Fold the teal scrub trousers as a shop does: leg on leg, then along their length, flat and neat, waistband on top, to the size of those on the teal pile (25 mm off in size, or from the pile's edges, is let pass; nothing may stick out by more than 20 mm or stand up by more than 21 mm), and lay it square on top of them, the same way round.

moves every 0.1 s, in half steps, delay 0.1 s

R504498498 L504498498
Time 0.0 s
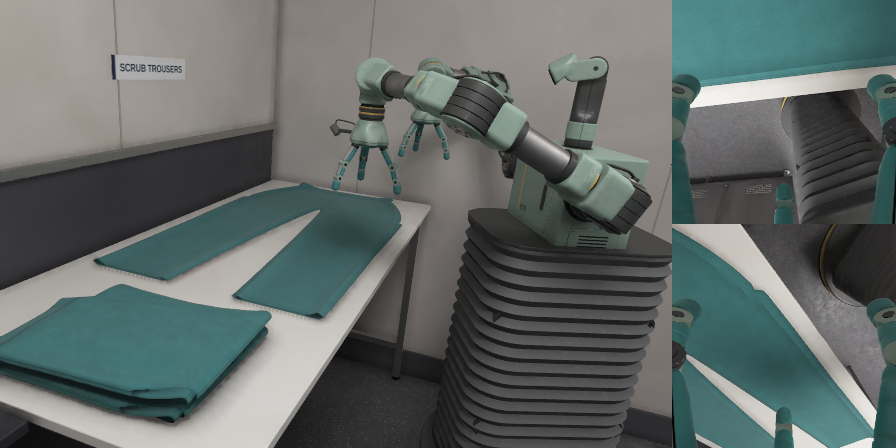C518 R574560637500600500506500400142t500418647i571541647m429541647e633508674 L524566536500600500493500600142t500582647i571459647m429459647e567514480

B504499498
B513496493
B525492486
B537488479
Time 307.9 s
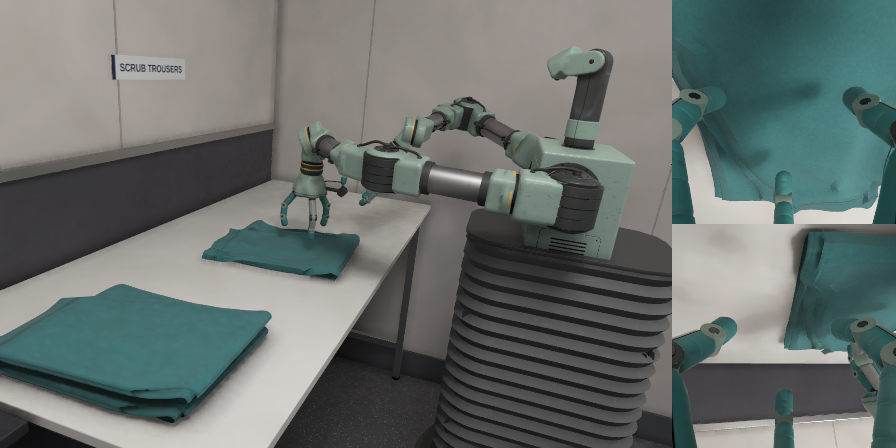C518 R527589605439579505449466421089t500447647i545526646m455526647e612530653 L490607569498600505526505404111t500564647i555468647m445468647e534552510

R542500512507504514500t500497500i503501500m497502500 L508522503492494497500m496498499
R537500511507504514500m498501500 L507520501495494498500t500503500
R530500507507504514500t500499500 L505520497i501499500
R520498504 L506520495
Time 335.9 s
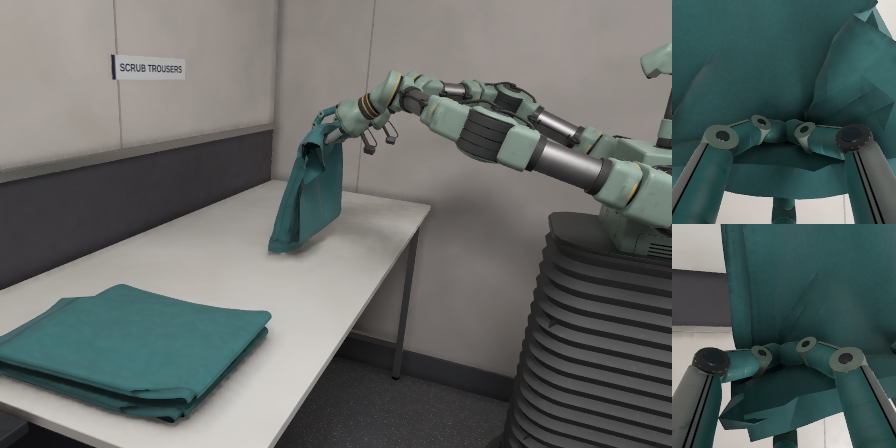C518 R507541594418556514458459419004t500492642i506499640m487510645e624513606 L495543565429557540482541410003t500508642i505499640m485492645e577523484

R505436497e495450494 L505436497e502448513
R505444497e493452495 L503442496e501450511
R504444498e494452496 L503442496e501450511
R504442498e494452496 L503442496e501450511
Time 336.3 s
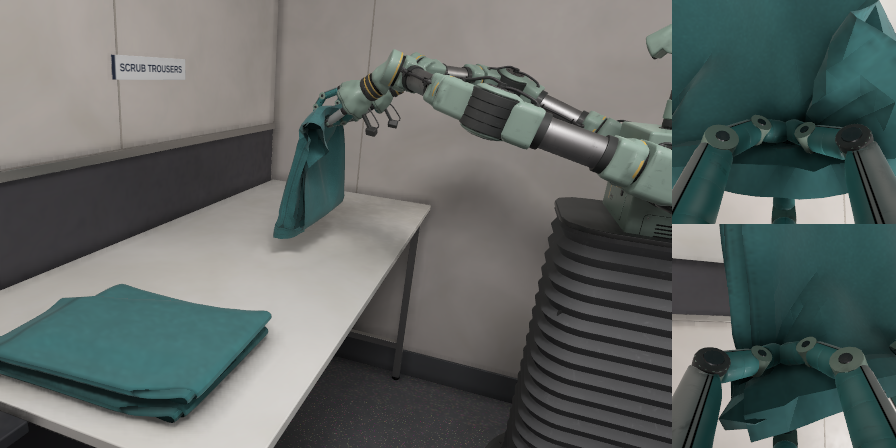C518 R508531594418556514458459419004t500492642i506499640m487510645e624503606 L494533565429557540482541410003t500508642i505499640m485491645e577513484

R505444497e494454496 L505444497e500452509
R505454497e495458498 L505454497e499456507
R506470499e495474498 L505470497
hold
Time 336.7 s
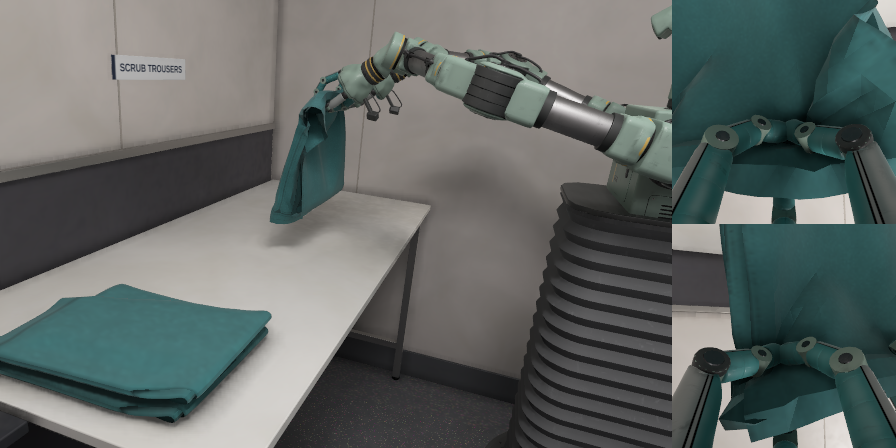C518 R508523594418556514458459419004t500492642i506499640m487510645e624494606 L494525565429557540482541411003t500508642i505499640m485491645e577504484

hold
R504496498
L505492497
hold
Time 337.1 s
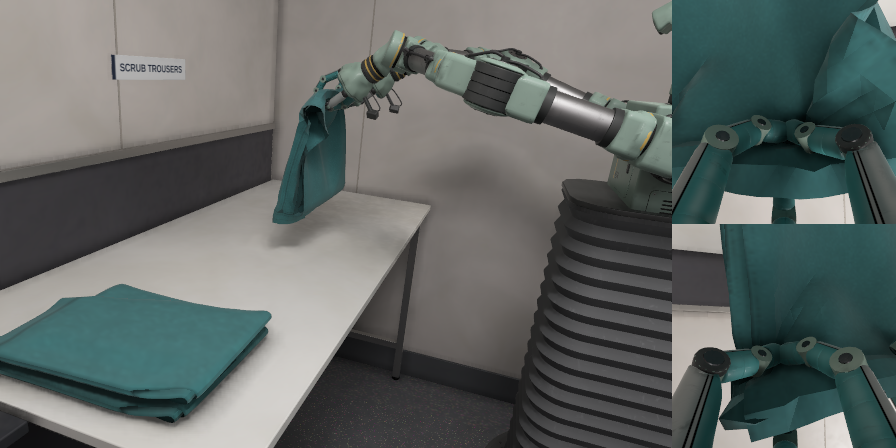C518 R507523594419556514458459419004t500492642i506499640m487510645e624493606 L494525565429557540482541410003t500508642i505499640m485491645e577504484

hold
hold
hold
hold
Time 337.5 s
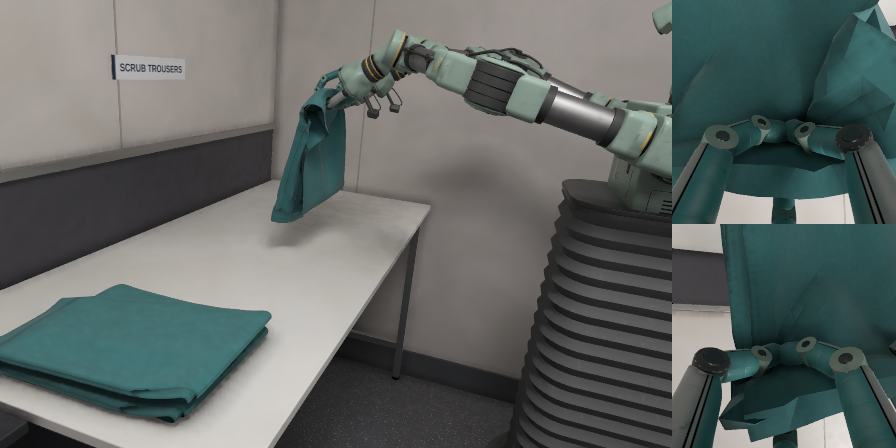C518 R508523594418556514458459419004t500492642i506499640m487510645e624493606 L494525565429557540482541410003t500508642i505499640m485491645e577504483

hold
hold
hold
hold
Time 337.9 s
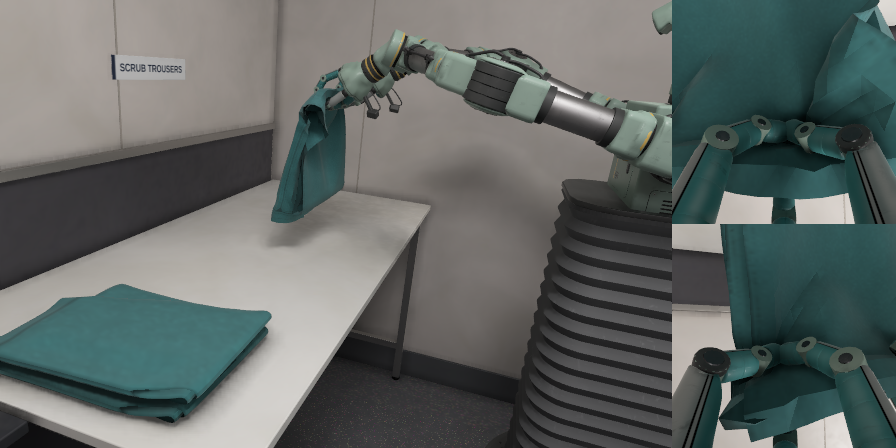C518 R507523594418556514458459419004t500492642i506499640m487510645e624493606 L494525565429557540482541410003t500508642i505499640m485491645e577504484

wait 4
B502504501
B504510501
B508517502
B512524503
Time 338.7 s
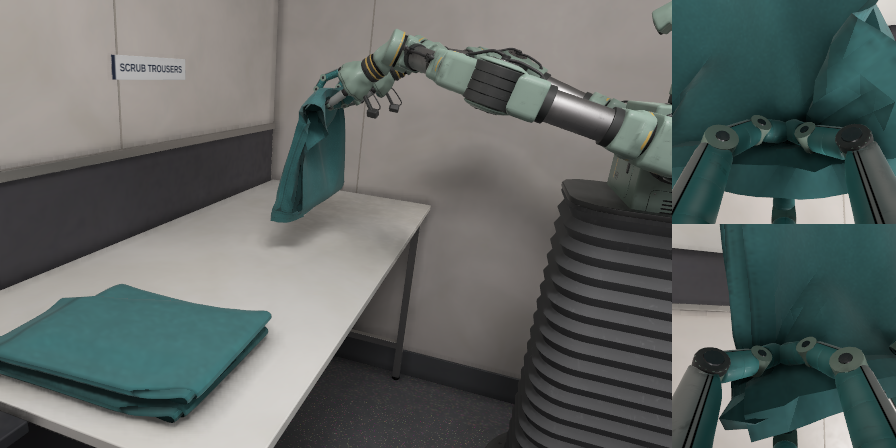C518 R506523593418556513458458419004t500492642i506499640m487510645e621493603 L493524564428557540482540410003t500508642i505499640m485491645e575504481

B515532504
B518539504
B521545505
B524551506
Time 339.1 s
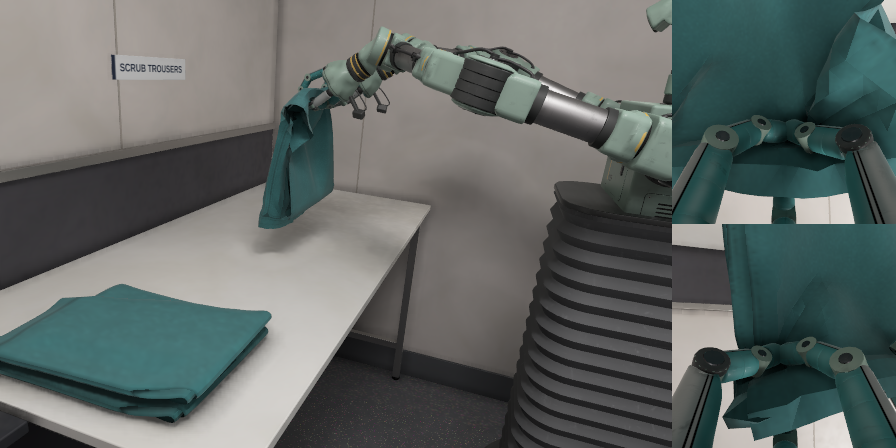C518 R492523577418556512459459419004t500492642i506499640m487510645e608494591 L480525548428557539484541410003t500508642i505499640m485491645e563504467

B526556507
B528560507
B529563507
B531566508
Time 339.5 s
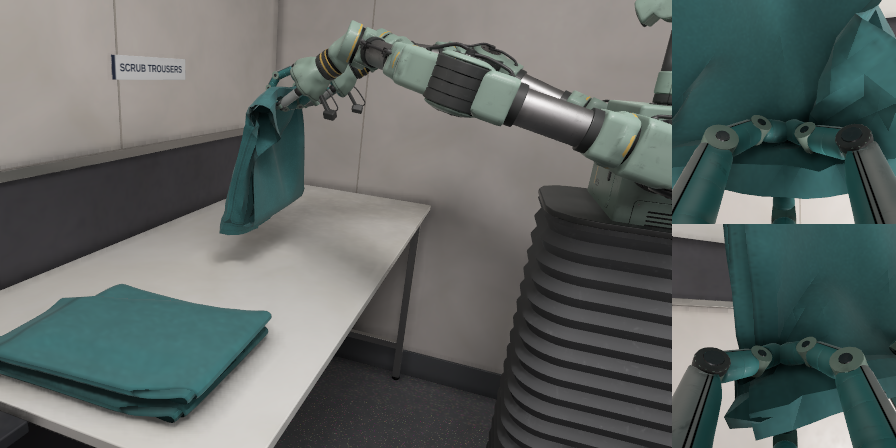C518 R476523558418556511461459418004t500492642i506499640m487509645e589493571 L464525528427557538485541410003t500508642i505499640m485491645e546504446

Lm536521468 B532569508
B533570508
B533571508
B532570509
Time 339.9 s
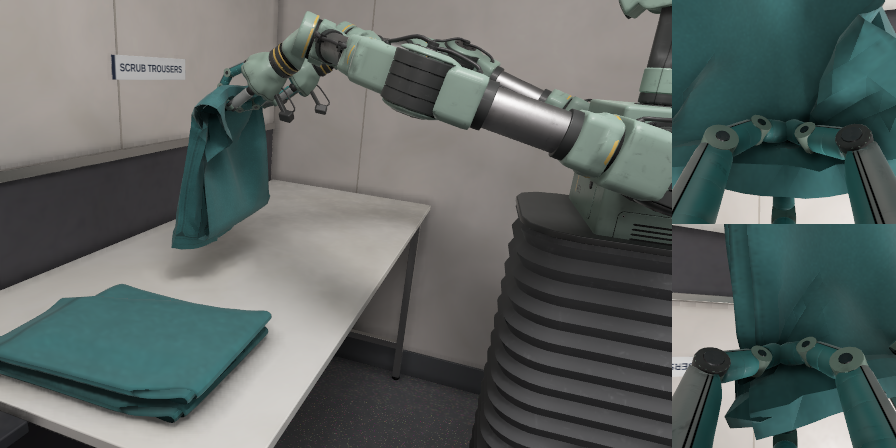C518 R451523527418556509463459417004t500492642i506499640m487509645e567493546 L440525497427557536487541410003t500508642i505499640m485491645e527504421

B532570508
B531567508
B530565507
B528561507
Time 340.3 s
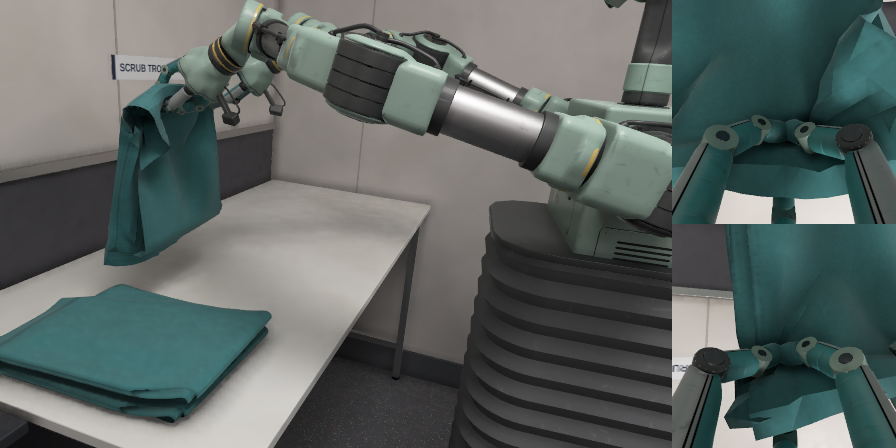C518 R432523503418556507464459416004t500492642i506499640m487509645e545493522 L421525473426557535489541409003t500508642i505499640m486491645e508503395

B526556506
B524551506
B522546506
B519540505
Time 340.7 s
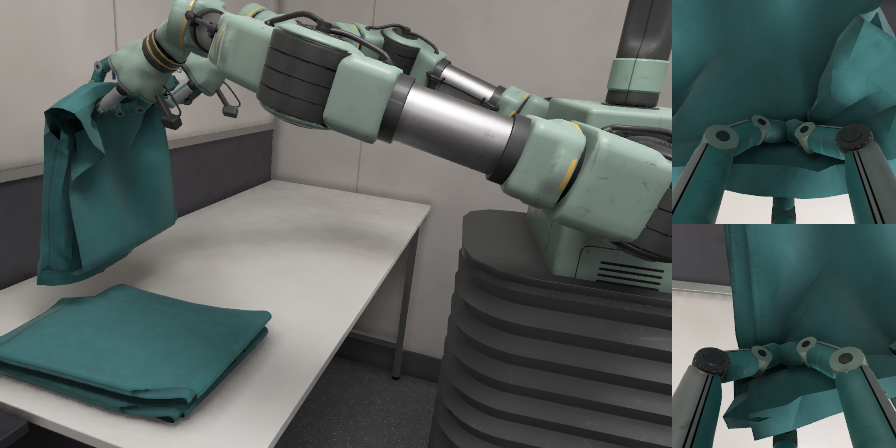C518 R415523481418556506466459415004t500492642i506499640m487509645e529493502 L405525450425557534491541409003t500508642i505499640m486491645e494503375

B515533504
B512526503
B509519502
B506512501
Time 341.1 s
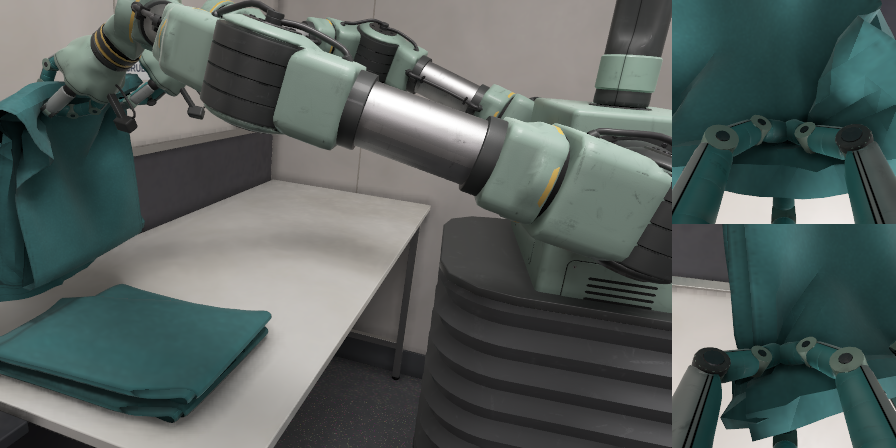C518 R405523467418556505467459415004t500492642i506499640m487509645e520493492 L395525436425557533492541409003t500508642i505499640m486491645e486503365

hold
hold
hold
hold
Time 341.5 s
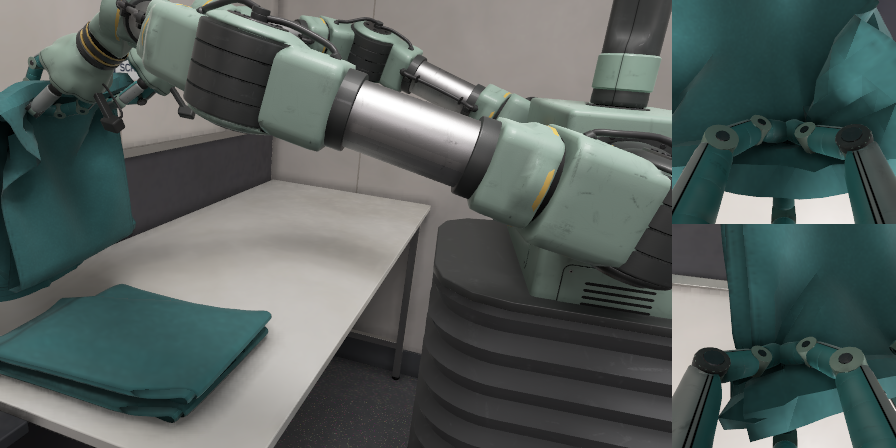C518 R405523467417556505467459415004t500492642i506499640m487509645e519493491 L395524436425557533492541409003t500508642i505499640m486491645e485503363

hold
hold
hold
hold
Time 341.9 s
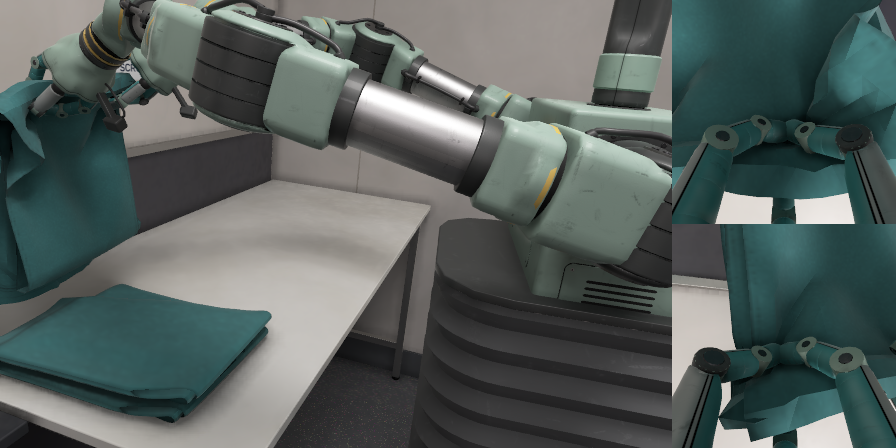C518 R405523466418556505467459415004t500492642i506499640m487509645e519493491 L395525436425557533492541409003t500508642i505499640m486491645e485504364

hold
hold
hold
hold
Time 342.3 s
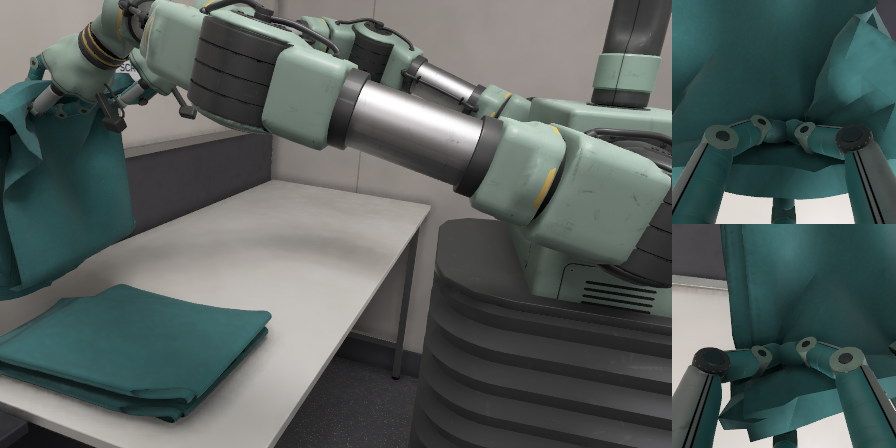C518 R405523466417556505467459415004t500492642i506499640m487509645e519493491 L395525436425557533492541409003t500508642i505499640m486491645e485504364

L505498497
hold
hold
hold
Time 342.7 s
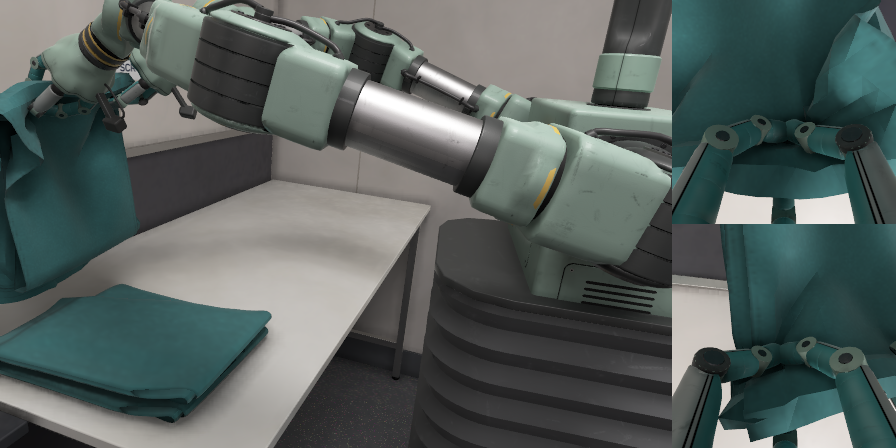C518 R405523466417556505467459415004t500492642i506499640m487509645e519493491 L395525436425557533492541409003t500508642i505499640m486491645e485504364

hold
hold
hold
hold
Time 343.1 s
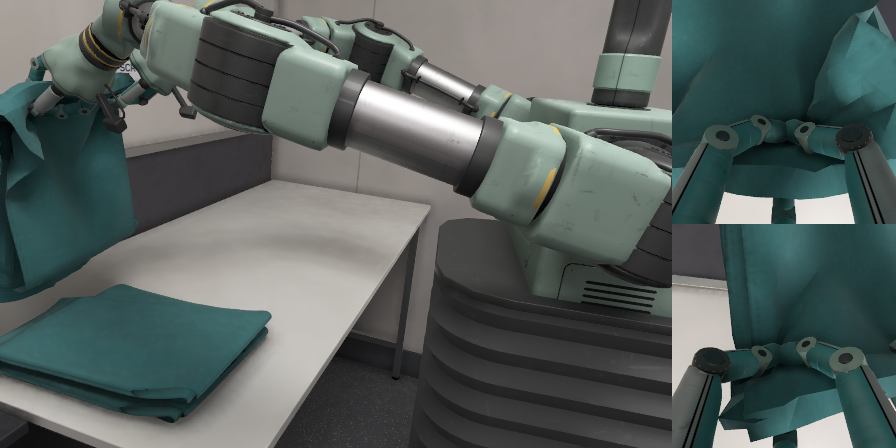C518 R405523466417556505467459415004t500492642i506499640m487509645e519493491 L395525436425557533492541409003t500508642i505499640m486491645e485504364

hold
hold
hold
hold
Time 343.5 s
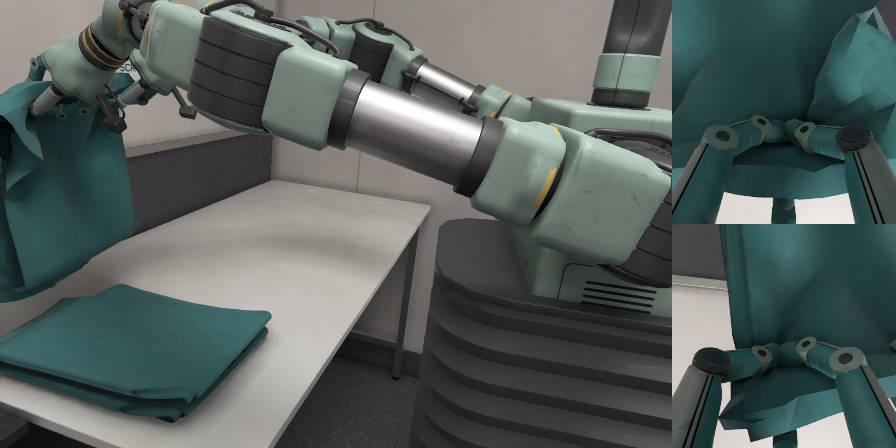C518 R405523466417556505467459415004t500492642i506499640m487509645e519493491 L395525436425557533492541409003t500508642i505499640m486491645e485504364

hold
hold
hold
hold
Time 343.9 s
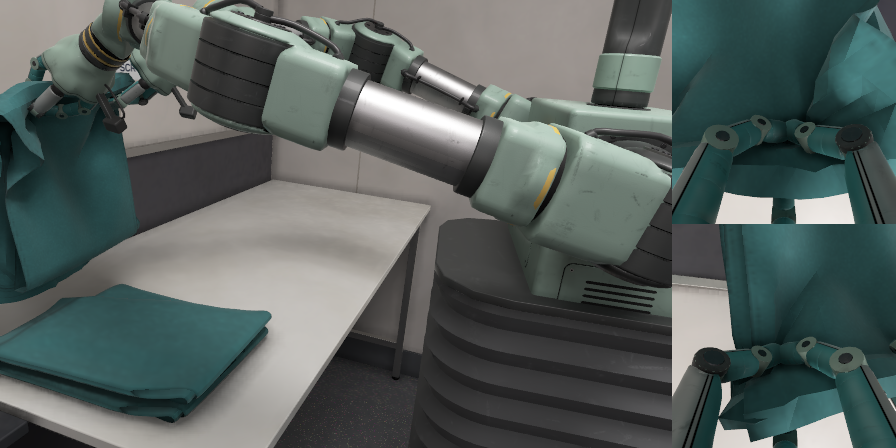C518 R405523466417556505467459415004t500492642i506499640m487509645e519493491 L395525436425557533492541409003t500508642i505499640m486491645e485504364

hold
hold
hold
hold
hold
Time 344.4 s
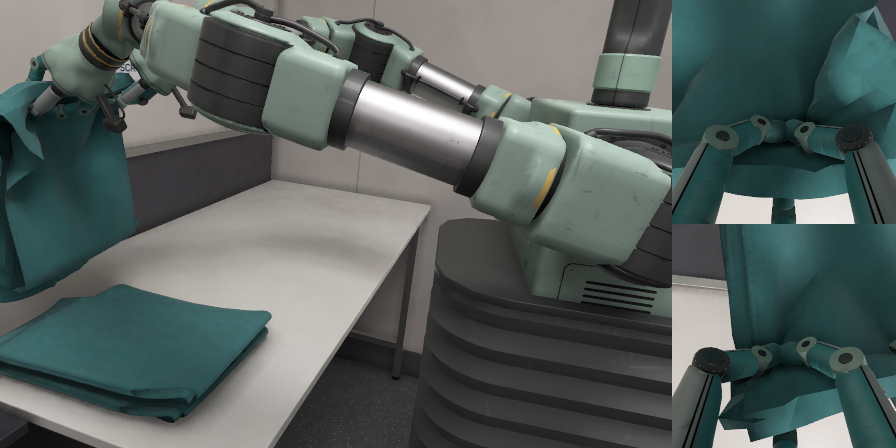C518 R405523466417556505467459415004t500492642i506499640m487509645e519493491 L395525436425557533492541409003t500508642i505499640m486491645e485504364

hold
hold
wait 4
R504506500 L505502497
R504514500 L506510499
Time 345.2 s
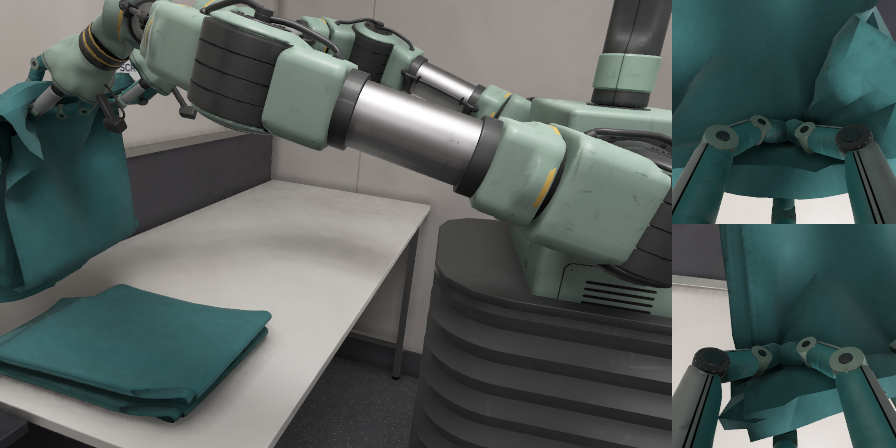C518 R405523466417556505467459415004t500492642i506499640m487509645e519493491 L395525436425557533492541409003t500508642i505499640m486491645e485504364

R505526502 L506518499
R504530503 L504524500501500502500
R504534503 L504526500
R504536503 L504528500i474513477
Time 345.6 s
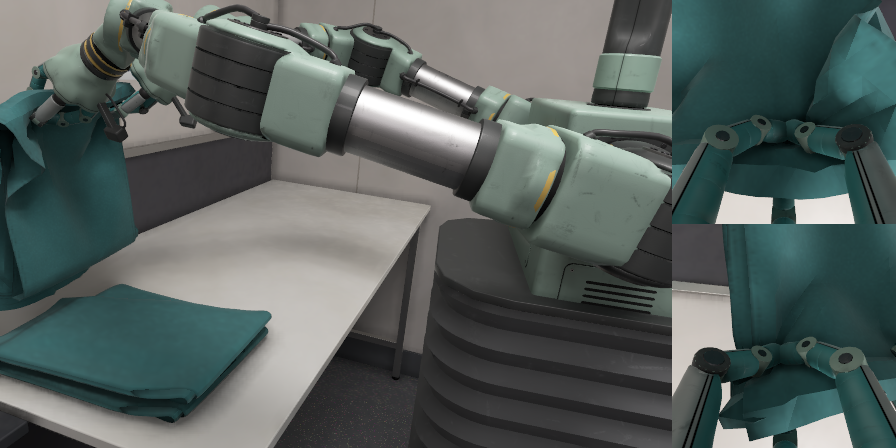C518 R405529467417556505467459415004t500492642i506499640m487509645e519496492 L395529436425557533492541409004t500508642i505499640m486491646e485506363

R504536503 L506528499501500502500
R504534503 L506526499
R504530503 L506522499
R505524502 L506518499
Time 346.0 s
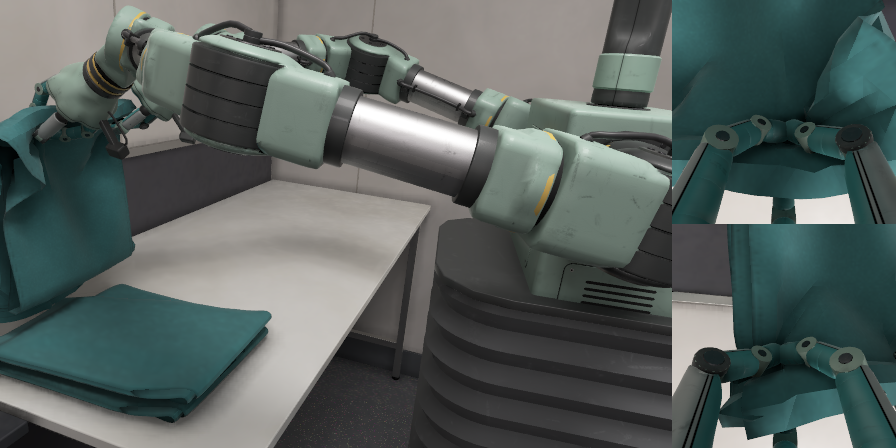C518 R404535468417556505467459415004t500492642i506499640m487509645e518499493 L395535436424557533491541409004t500508642i505499640m486491646e484509362

R504514500501500502500 L505510497501500502500
hold
hold
hold
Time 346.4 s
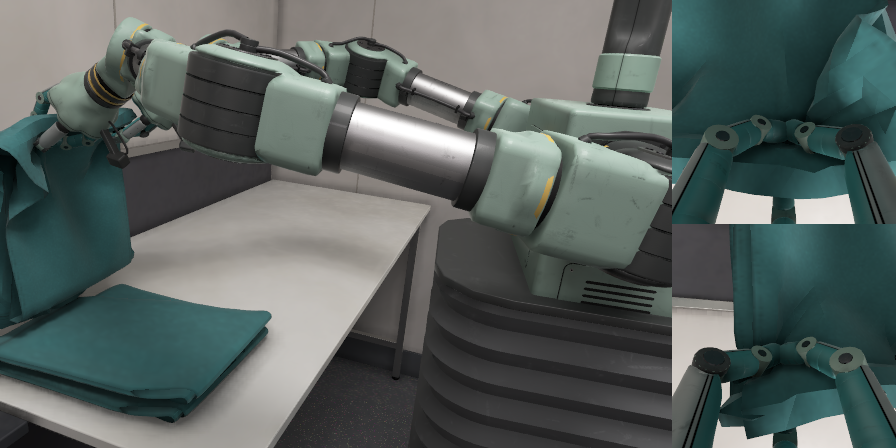C518 R404538468417556505467459415004t500492642i506499640m487509645e518501494 L395537436424556533491542409004t500507642i505499640m486491646e484510361

hold
hold
R504496500
hold
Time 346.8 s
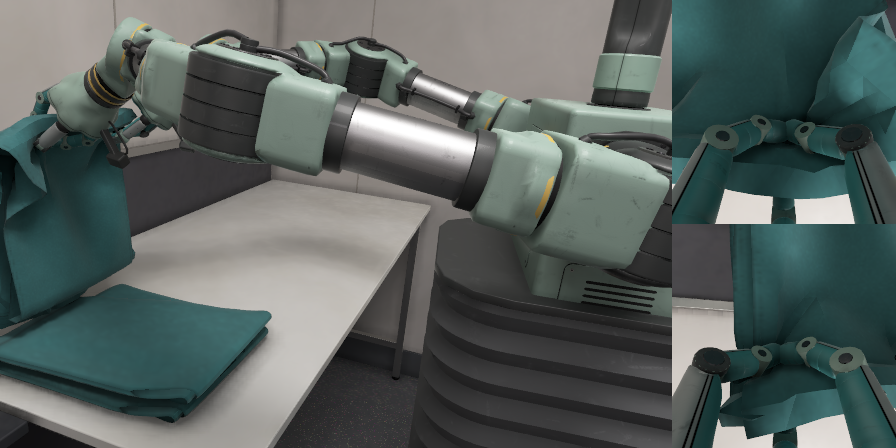C518 R404538468417556505467459415004t500492642i506499640m487509645e518501494 L395537436424556533491542409004t500507642i505499640m486491646e484510361

hold
hold
hold
hold
hold
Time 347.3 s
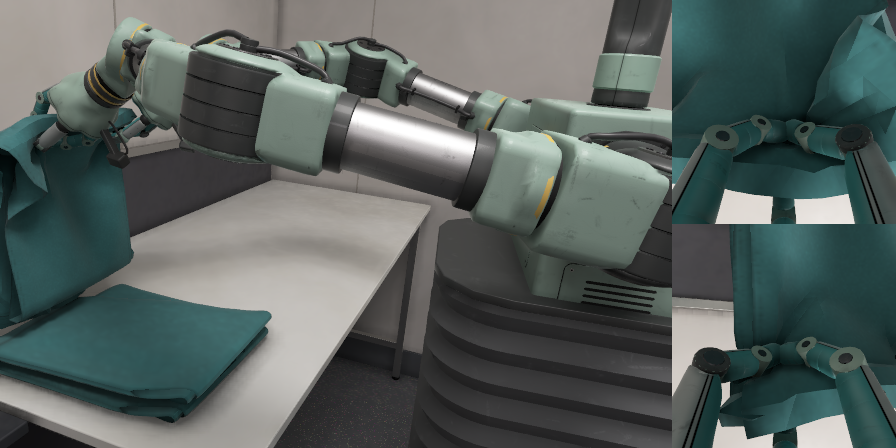C518 R404538468417556505467459415004t500492642i506499640m487509645e518501494 L395537436424556533491542409003t500507642i505499640m486491646e484510361

hold
R506504499 L505502497
R506512499 L505510497
R506522499 L505520497
R504528498 L504526498
R504530498 L504530498
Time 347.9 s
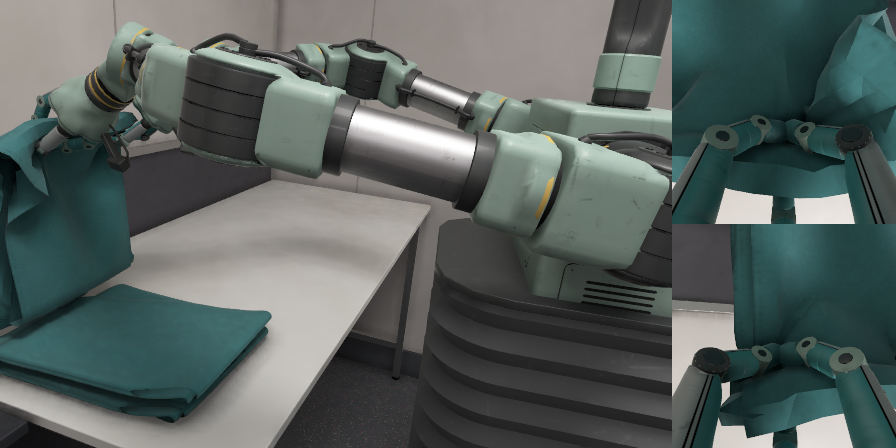C518 R404540468417556505467459415004t500492642i506499640m487509645e518502494 L395539437424556533491541409003t500507642i505499640m486491646e483512361

R504532498e492520493 L505530497
R506530499 L507528496
R510526497 L510526497
R512524496 L512526496
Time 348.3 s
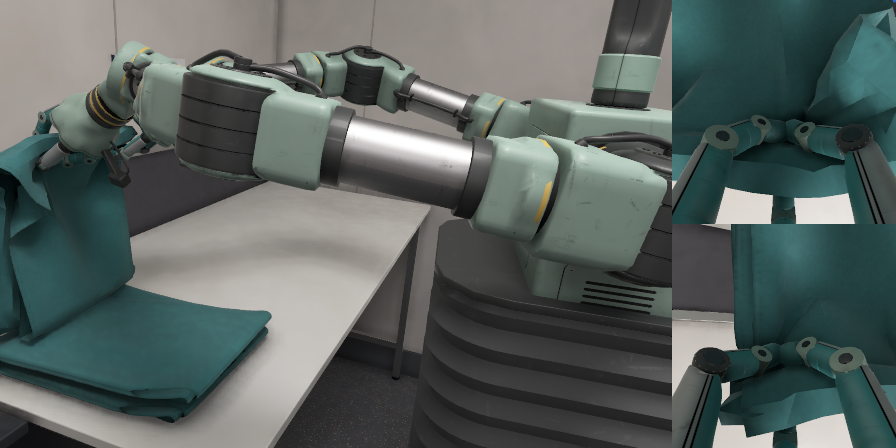C518 R404546468417556505467459415004t500492642i506499640m487509645e517505495 L395545436424556533491541409003t500507642i505499640m486491646e483515360

R516524496 L515524495
R518524496 L519524493e499510489
R522524496 L521524492
R525524492 L525522492
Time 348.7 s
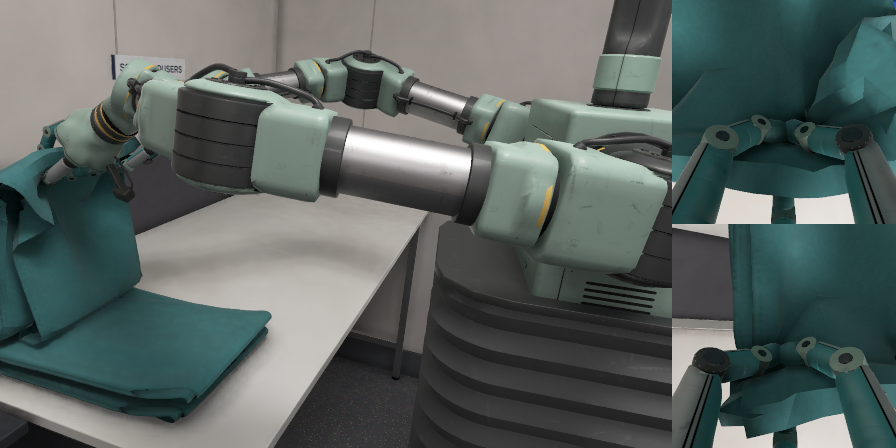C518 R406551467417556505467459415004t500492642i506499640m487509645e518506497 L397550436424556533491542409003t500507642i505499640m486491646e482517357

R530526492 L530522492
R533526490 L533524490
R536526491 L535526489
R538526490 L537526488
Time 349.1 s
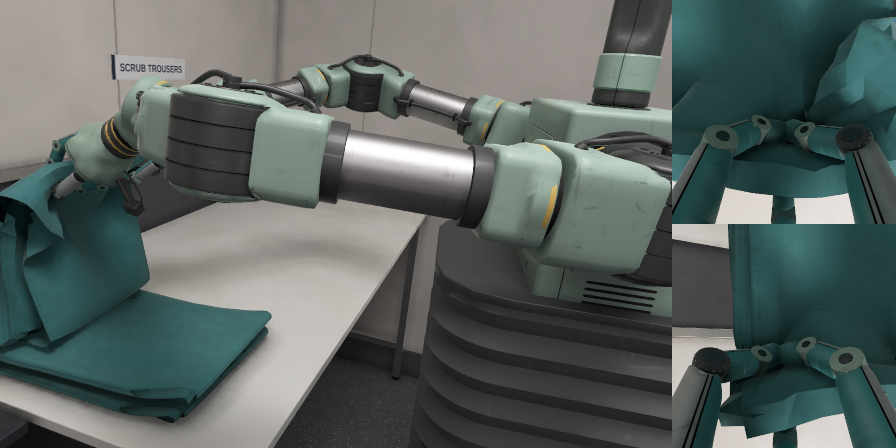C518 R411556466417556505467459415004t500492642i506499640m487509645e519508500 L402555435424556533491542409003t500507642i505499640m486491646e482519353

R539526489 L538526487
R541528488 L543528487
R543530487 L544530485
R543532487 L545532487
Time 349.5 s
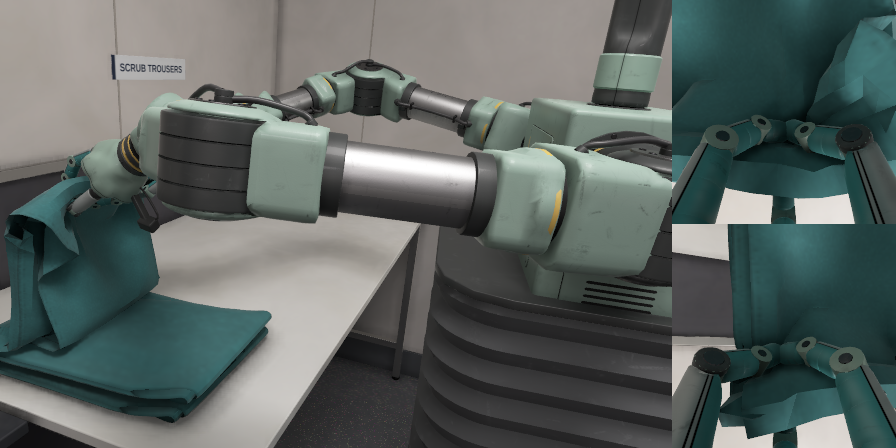C518 R417561464417556505467459415004t500492642i506499640m487509645e521511503 L408560433424556533491542409003t500507642i505499640m486491646e482522348

R543532487e503518510 L545530487
R543532487e502518508 L543530487
R543532487e502520508 L543530487
R543532487e503524510 L542530486
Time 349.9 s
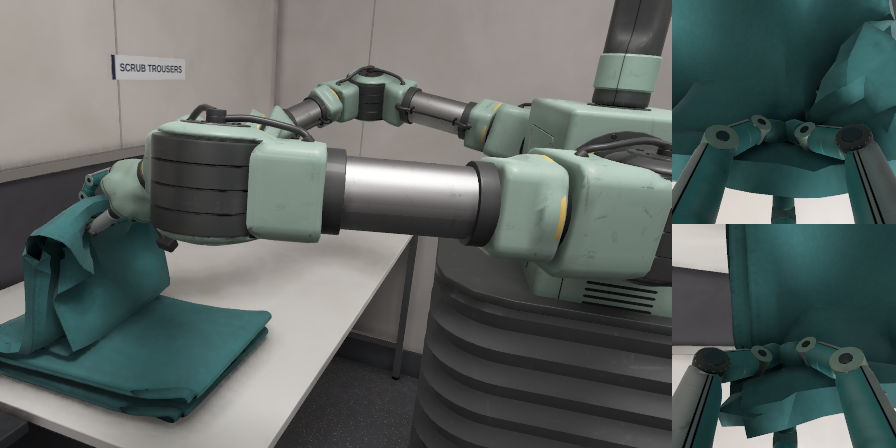C518 R424567462417556505467459415004t500492642i506499640m487509645e522514506 L415566431424556533491541409003t500507642i505499640m486491646e482526344

R543530487e502522508 L543532487
R541530488 L543532487
R541532488 L540532487
R541534488 L540532487
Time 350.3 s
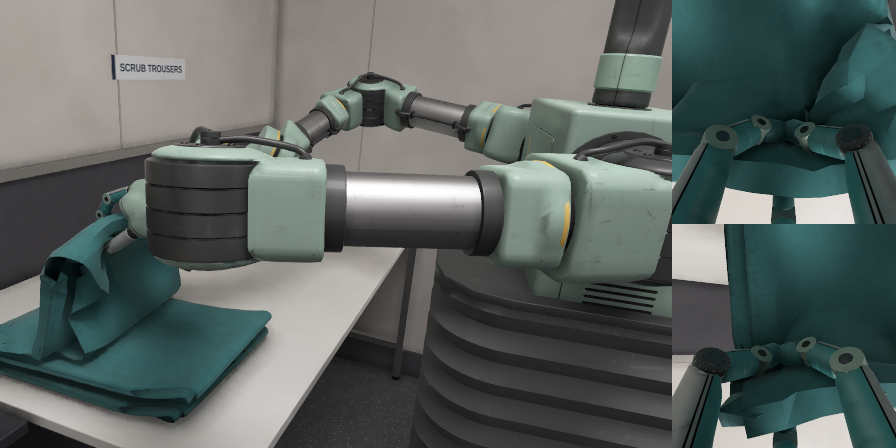C518 R431573460417556505467459415004t500492642i506499640m487509645e523517508 L422572429424556533491542409003t500507642i505499640m486491646e482530341

R541534488 L540534487
R541536488 L541534488
R541536488 L543536487e504526489
R543540487 L543538487e504524489
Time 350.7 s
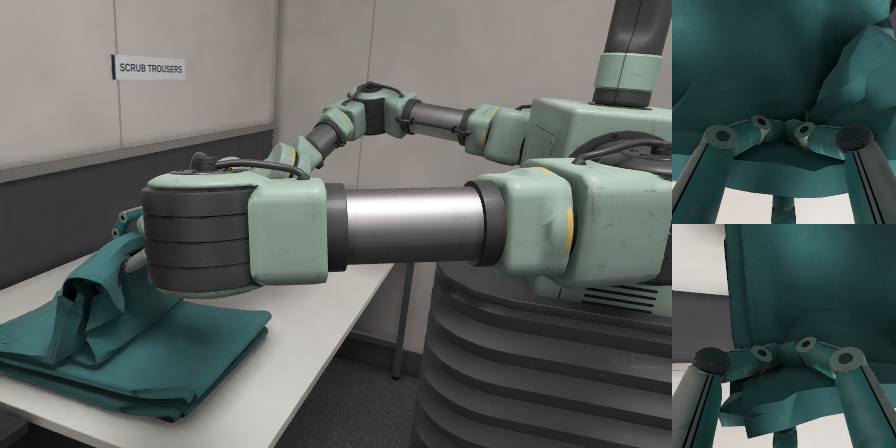C518 R438581458417556505467459415004t500492642i506499640m487509645e523522510 L429580427424556533491541409003t500507642i505499640m486491646e483534338

R543540487 L545542487
R543542487 L545542487
R541540488 L543542487
R541540488e499528498 L540538487
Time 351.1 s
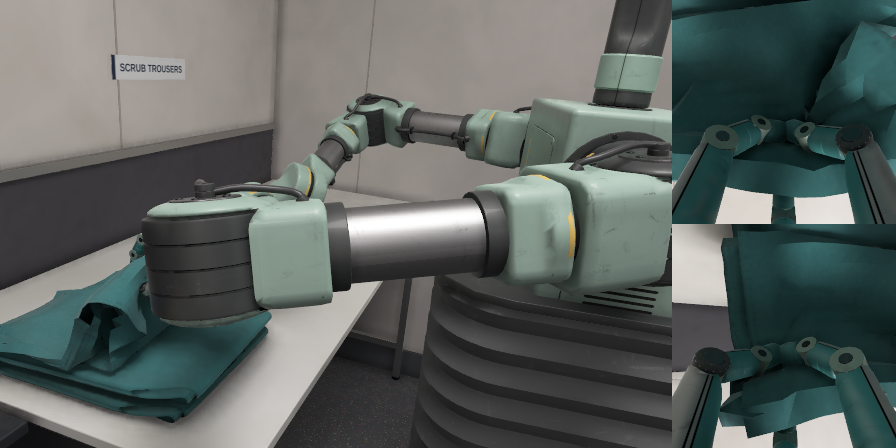C518 R444587456417556505467459415004t500492642i506499640m487509645e524529511 L436586425424556533491541409003t500507642i505499640m486491646e484540336

R537536488e499526498 L537536488
R530530489 L532530488
R525524492 L527524491
R516512496 L517512494
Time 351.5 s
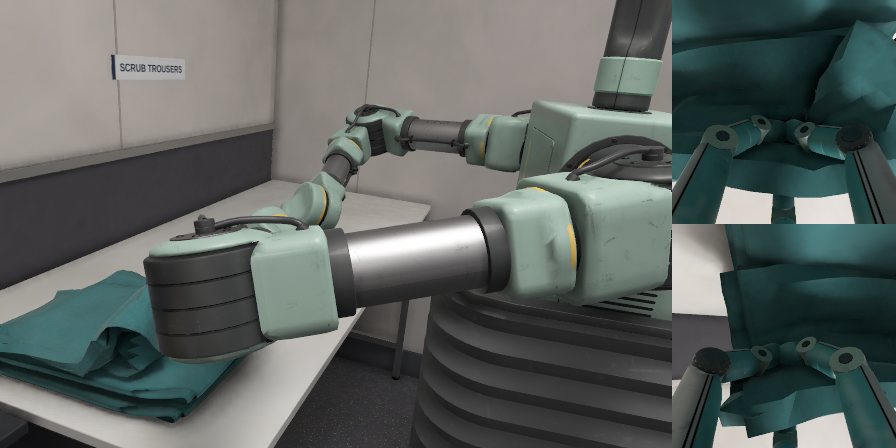C518 R450594455417556505467459415004t500492642i506499640m487509645e524533511 L442593423424556533491542409003t500507642i505499640m486491645e485545335

R510506497 L510504497
hold
hold
L502498499
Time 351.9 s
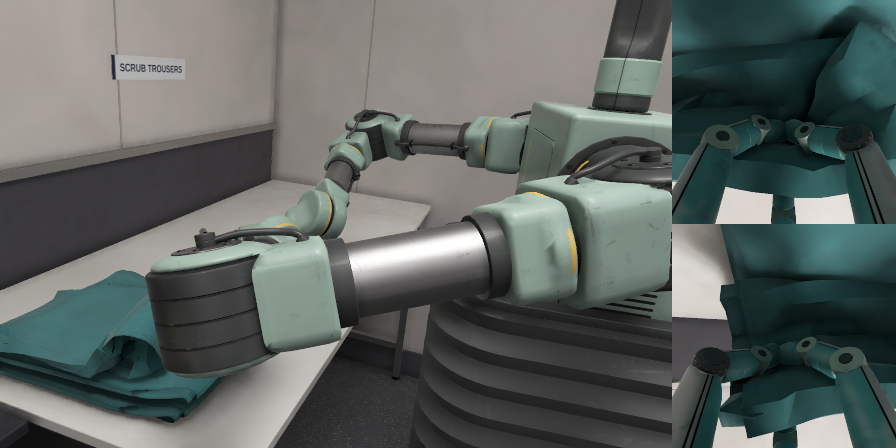C518 R451596454417556505467459415004t500492642i506499640m487509645e524534511 L443595423424556533491542409003t500507642i505499640m486491645e485546335

hold
R502494499 L502496499
R502486499 L502486499
R500474500 L500472500
R498460501 L497458499
R498452501 L496448500
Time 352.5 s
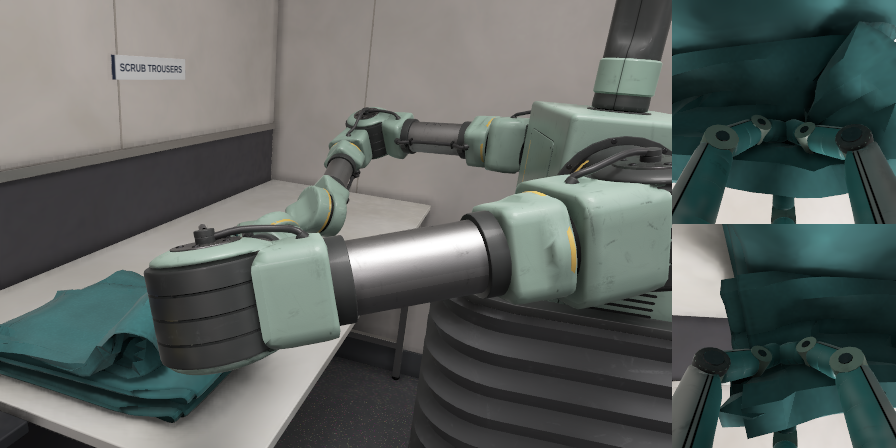C518 R451592454417556505467459415004t500492642i506499640m487509645e524532511 L443591423424556533491542409003t500507642i505499640m486491646e485544334

R496448502 L496446500
R494446501 L494446501
R490450503e498458496 L488448504
R486452503e498460496 L484452504
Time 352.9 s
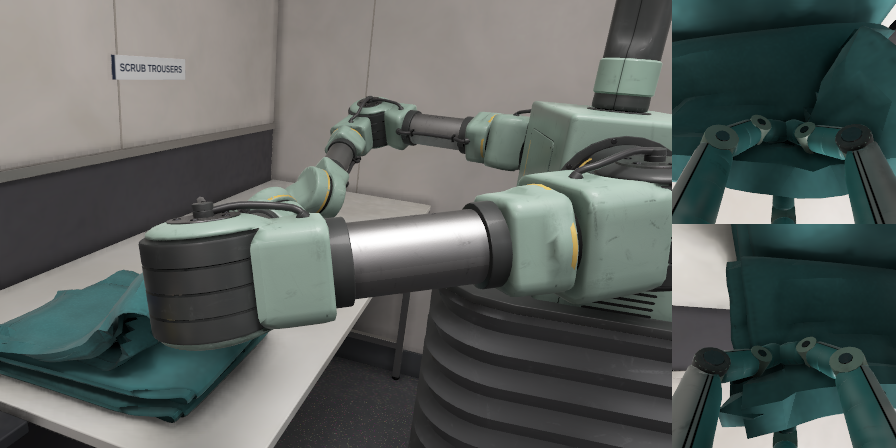C518 R449583455417556505467459415004t500492642i506499640m487509645e525526512 L441582423424556533491541409003t500507642i505499640m486491646e484539334

R479456506e500466496 L479454506
R474458506 L474458506e496470509
R469458509 L469458509e496470509
R467454510 L467452510
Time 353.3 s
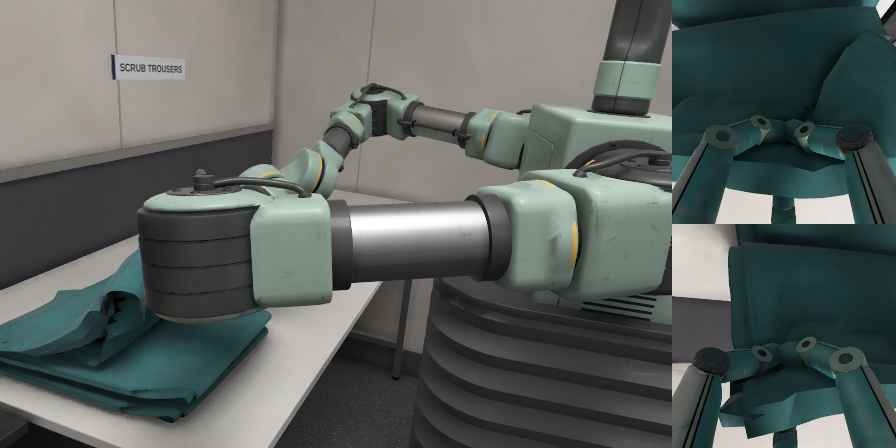C518 R444576456417556505467459415004t500492642i506499640m487509645e525519511 L435575425424556533491541409003t500507642i505499640m486491646e483533335

R467460510 L467458510
R469462509 L469462509
R467460510 L466460508
R467462510 L466462508
